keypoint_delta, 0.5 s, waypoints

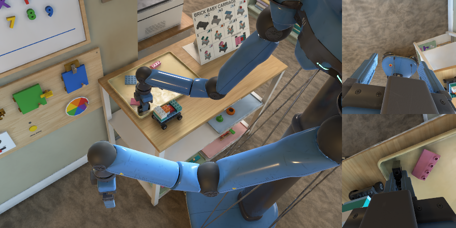R -44 1120 889, 0 100 0, -47 0 88, 15. L -125 894 364, 0 100 0, -16 0 99, 94. Base. Camera 1155, 7 79 60, 100 -8 0

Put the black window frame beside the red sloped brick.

R533423513487500512511500490 L500500500 B500500500
